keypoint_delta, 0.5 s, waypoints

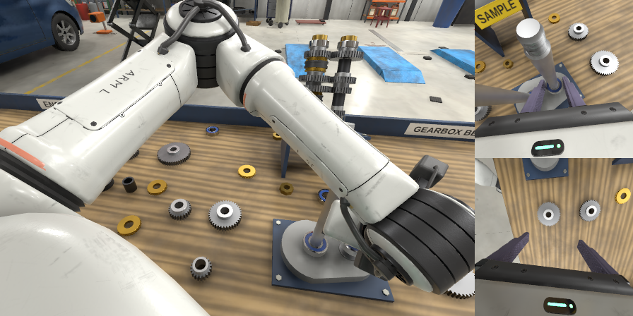R 460 314 200, 0 100 0, 35 0 94, 128. L 218 379 224, 27 83 49, 87 0 -49, 46. Base. Head 40 40. Camera 455, 0 64 76, 100 0 0

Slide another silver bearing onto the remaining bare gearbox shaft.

R500500500 L500522500513499493487499508 B500500500
